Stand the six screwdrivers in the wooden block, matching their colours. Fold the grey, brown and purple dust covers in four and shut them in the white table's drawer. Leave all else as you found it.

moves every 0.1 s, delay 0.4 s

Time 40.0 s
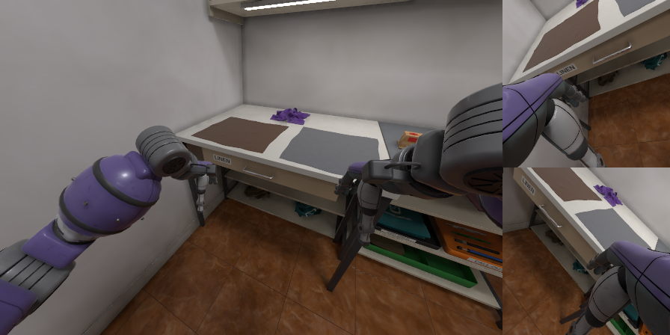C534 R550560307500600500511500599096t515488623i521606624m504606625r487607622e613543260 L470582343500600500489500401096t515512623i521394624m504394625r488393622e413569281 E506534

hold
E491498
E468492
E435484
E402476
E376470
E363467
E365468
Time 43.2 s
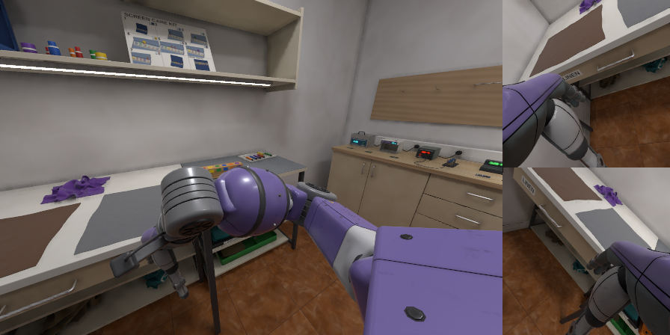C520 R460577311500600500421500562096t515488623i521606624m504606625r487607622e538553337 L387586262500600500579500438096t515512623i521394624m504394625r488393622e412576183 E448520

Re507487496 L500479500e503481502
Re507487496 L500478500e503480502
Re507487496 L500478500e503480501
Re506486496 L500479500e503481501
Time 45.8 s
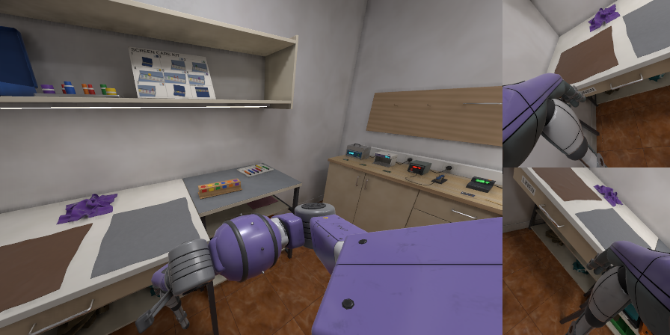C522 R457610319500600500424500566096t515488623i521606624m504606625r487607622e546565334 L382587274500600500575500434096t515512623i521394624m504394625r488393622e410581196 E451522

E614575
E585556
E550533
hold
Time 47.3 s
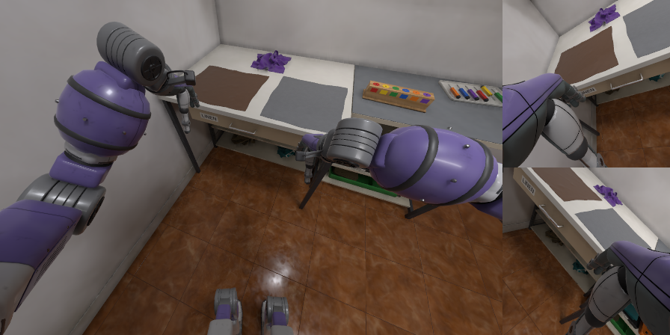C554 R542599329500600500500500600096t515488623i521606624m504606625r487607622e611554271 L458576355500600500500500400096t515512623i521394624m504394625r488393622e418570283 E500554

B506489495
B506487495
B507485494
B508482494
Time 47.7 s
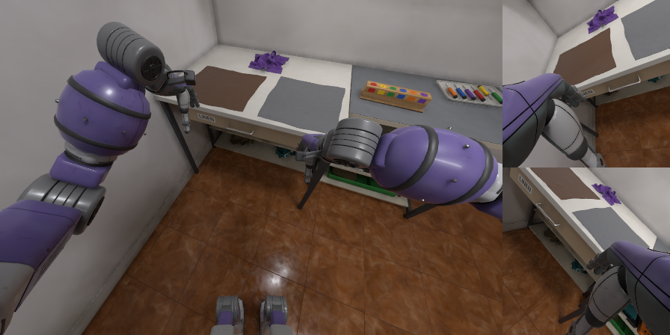C554 R542599329500600500500500600096t515488623i521606624m504606625r487607622e610554271 L458576355500600500500500400096t515512623i521394624m504394625r488393622e418570283 E500554

B509481493
B510479492
B511477491
B512475491
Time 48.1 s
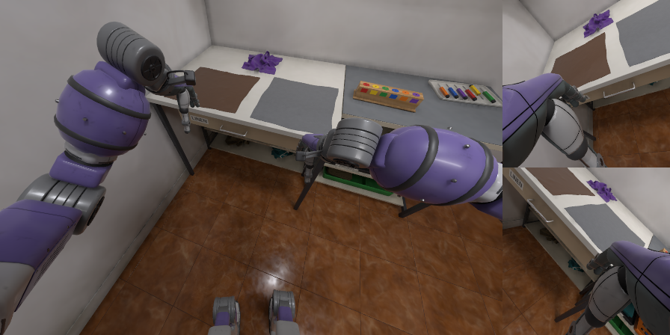C554 R542599329500600500500500600096t515488623i521606624m504606625r487607622e611554271 L458576355500600500500500400096t515512623i521394624m504394625r488393622e418570283 E500554

B512474491
B513473490
B514471489
B514470488
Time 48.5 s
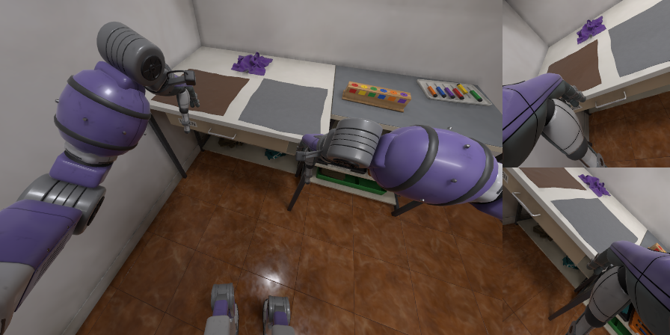C554 R542599329500600500500500600096t515488623i521606624m504606625r487607622e611554271 L458576355500600500500500400096t515512623i521394624m504394625r488393622e418570283 E500554

B515468488
B516466487
B516466487
B516465487
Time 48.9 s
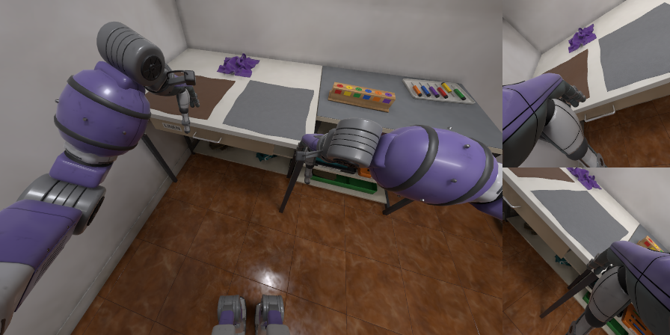C554 R542599328500600500500500600096t515488623i521606624m504606625r487607622e611554271 L458576355500600500500500400096t515512623i521394624m504394625r488393622e418570283 E500554

B516464487
B517463486
B518462486
B518461486
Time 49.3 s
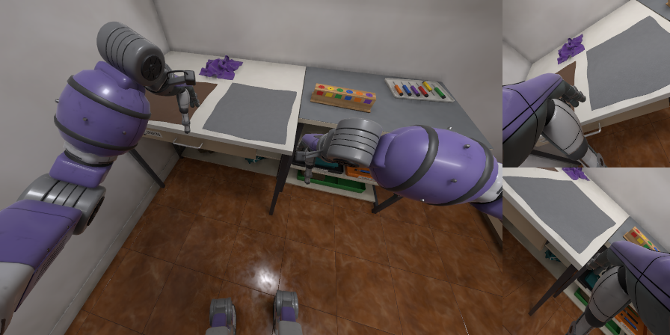C554 R542599328500600500500500600096t515488623i521606624m504606625r487607622e610554271 L458576355500600500500500400096t515512623i521394624m504394625r488393622e418570283 E500554

B519460485
B518461485
B519460485
B519460485
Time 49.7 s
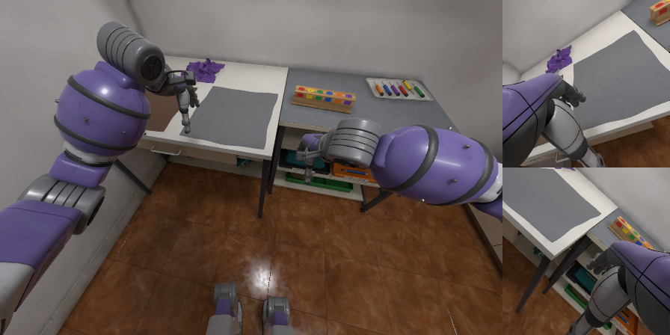C554 R542599328500600500500500600096t515488623i521606624m504606625r487607622e611554271 L458576355500600500500500400096t515512623i521394624m504394625r488393622e418570283 E500554

B519459485
B519459484
B519459484
B519459485
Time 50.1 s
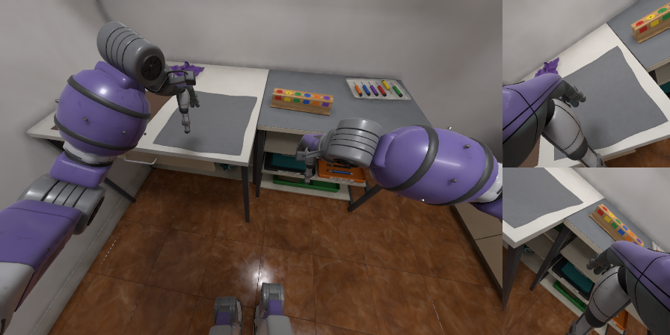C554 R542599329500600500500500600096t515488623i521606624m504606625r487607622e610554271 L458576355500600500500500400096t515512623i521394624m504394625r488393622e418570283 E500554

B519459485
B518460485
B518461485
B518463486
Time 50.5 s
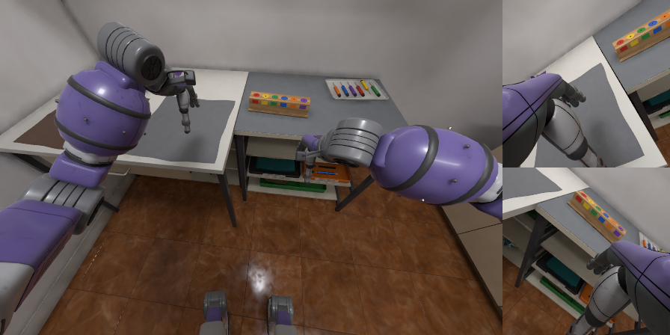C554 R542599329500600500500500600096t515488623i521606624m504606625r487607622e611554271 L458576355500600500500500400096t515512623i521394624m504394625r488393622e418570283 E500554

B517463486
B517463486
B517464487
B516465487
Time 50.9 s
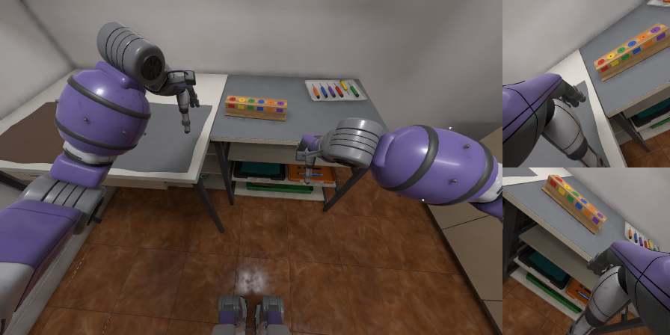C554 R541599329500600500500500600096t515488623i521606624m504606625r487607622e610554271 L458576355500600500500500400096t515512623i521394624m504394625r488393622e418570283 E500554

B516466487
B516467487
B515469489
B514470489
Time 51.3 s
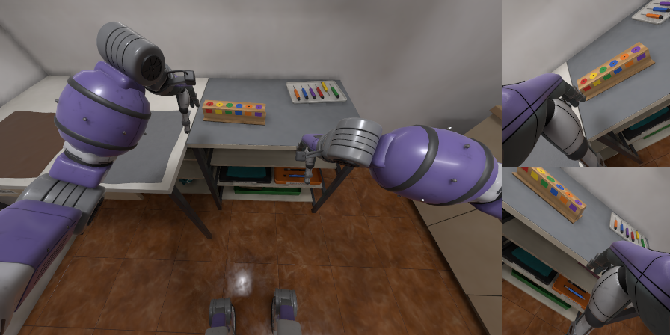C554 R541599328500600500500500600096t515488623i521606624m504606625r487607622e610554271 L458576355500600500500500400096t515512623i521394624m504394625r488393622e417570283 E500554

B513471489
B513472489
B512474490
B511476491
